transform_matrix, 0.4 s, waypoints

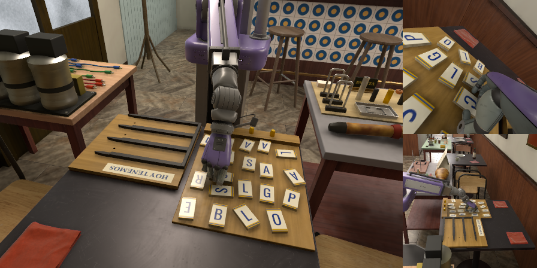R 626 166 7, -5 0 -100, 100 7 -5, 21, tips 16 20 106, 17 76 105, 6 36 87, -9 32 78, -18 32 70. Base. Camera 1177 249 545, -80 -21 -57, -28 96 3
matrix: -0.069 0.996 -0.049 0.626 0.998 0.069 0.003 0.166 0.007 -0.049 -0.999 0.007; gripper: 0.021; thumb: 0.016 0.020 0.106; index: 0.017 0.076 0.105; middle: 0.006 0.036 0.087; ring: -0.009 0.032 0.078; little: -0.018 0.032 0.070
base: 0.000 0.000 0.000

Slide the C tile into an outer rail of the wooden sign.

matrix: -0.069 0.998 0.002 0.625 0.998 0.069 0.005 0.166 0.005 0.002 -1.000 0.001; gripper: 0.017; thumb: 0.017 0.024 0.104; index: 0.017 0.073 0.106; ring: -0.009 0.031 0.078; little: -0.018 0.033 0.071
